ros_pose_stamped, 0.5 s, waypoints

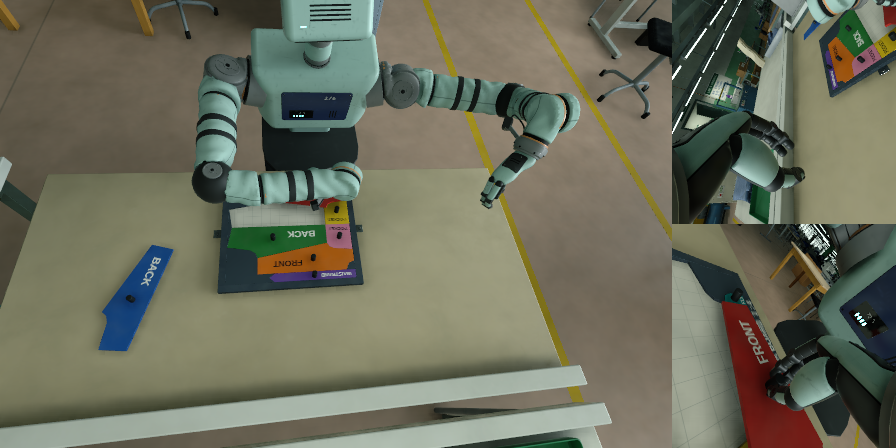R 316 -19 875, -6 -3 -100, -89 -45 6, 5, tips 13 29 104, 21 48 106, 5 45 105. L 494 366 1085, 28 9 -96, -56 83 -9, 24, tips 13 -21 104, 20 -58 106, 6 -58 105. Base. Camera 852 -103 1692, -46 15 -88, 12 99 11
right_pose: {position: {x: 0.3162, y: -0.0191, z: 0.8751}, orientation: {x: 0.853, y: -0.522, z: -0.015, w: 0.028}}
right_gripper: {position: 0.0051}
right_thumb: {thumb_x: 0.0130, thumb_y: 0.0289, thumb_z: 0.1039}
right_index: {index_x: 0.0211, index_y: 0.0485, index_z: 0.1058}
right_middle: {middle_x: 0.0048, middle_y: 0.0446, middle_z: 0.1051}
left_pose: {position: {x: 0.4936, y: 0.3661, z: 1.0845}, orientation: {x: -0.295, y: 0.944, z: 0.001, w: 0.148}}
left_gripper: {position: 0.0241}
left_thumb: {thumb_x: 0.0128, thumb_y: -0.0211, thumb_z: 0.1043}
left_index: {index_x: 0.0197, index_y: -0.0575, index_z: 0.1057}
left_middle: {middle_x: 0.0056, middle_y: -0.0580, middle_z: 0.1050}
base: {forward: 0.0000, left: 0.0000, turn_left: 0.000}

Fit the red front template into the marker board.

right_pose: {position: {x: 0.3144, y: -0.0169, z: 0.8591}, orientation: {x: 0.852, y: -0.522, z: 0.023, w: 0.046}}
right_gripper: {position: 0.0000}
right_thumb: {thumb_x: 0.0148, thumb_y: 0.0377, thumb_z: 0.1010}
right_index: {index_x: 0.0181, index_y: 0.0395, index_z: 0.1028}
right_middle: {middle_x: 0.0055, middle_y: 0.0417, middle_z: 0.1039}
left_pose: {position: {x: 0.4937, y: 0.3666, z: 1.0843}, orientation: {x: -0.295, y: 0.944, z: 0.001, w: 0.148}}
left_gripper: {position: 0.0244}
left_thumb: {thumb_x: 0.0131, thumb_y: -0.0210, thumb_z: 0.1042}
left_index: {index_x: 0.0197, index_y: -0.0578, index_z: 0.1052}
left_middle: {middle_x: 0.0056, middle_y: -0.0581, middle_z: 0.1049}
base: {forward: -0.0002, left: 0.0000, turn_left: 0.001}
